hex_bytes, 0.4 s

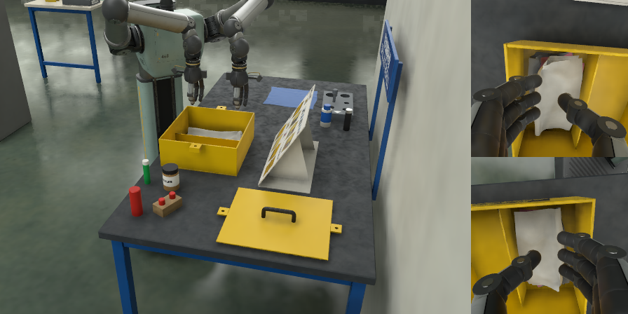R -170 723 1774, -1 100 1, 22 0 97, 19, tips 0 -19 145, 23 18 146, 0 18 147, -23 18 146. L 21 723 1730, 0 100 -1, -23 -1 -97, 20, tips 0 19 145, 23 -18 147, 0 -18 147, -23 -18 147. Base. Camera 912, 0 49 87, 100 -1 0

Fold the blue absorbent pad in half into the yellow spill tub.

80A7F97FE800800800D748008008008008008008008008008008008007F48097FD800800800D82800800800800800800800800800800800800807833875
